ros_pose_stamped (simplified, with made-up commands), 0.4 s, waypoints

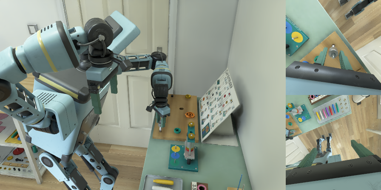R 328 -281 509, 0 0 -100, 0 -100 0, 110. L 395 181 84, 0 0 -100, -71 70 0, 39. Base. Camera 633 -846 904, -27 81 -52, 95 30 -2
right_pose: {position: {x: 0.3279, y: -0.2811, z: 0.5091}, orientation: {x: -1.000, y: -0.001, z: 0.000, w: 0.000}}
right_gripper: {position: 0.1100}
left_pose: {position: {x: 0.3948, y: 0.1812, z: 0.0844}, orientation: {x: -0.385, y: 0.923, z: 0.001, w: 0.003}}
left_gripper: {position: 0.0386}
base: {forward: 0.0000, left: 0.0000, turn_left: 0.000}

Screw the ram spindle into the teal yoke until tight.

right_pose: {position: {x: 0.3277, y: -0.2813, z: 0.5089}, orientation: {x: -1.000, y: -0.001, z: 0.000, w: 0.000}}
left_pose: {position: {x: 0.3948, y: 0.1811, z: 0.0844}, orientation: {x: -0.384, y: 0.924, z: 0.001, w: 0.003}}
left_gripper: {position: 0.0000}
base: {forward: 0.0000, left: 0.0001, turn_left: 0.000}
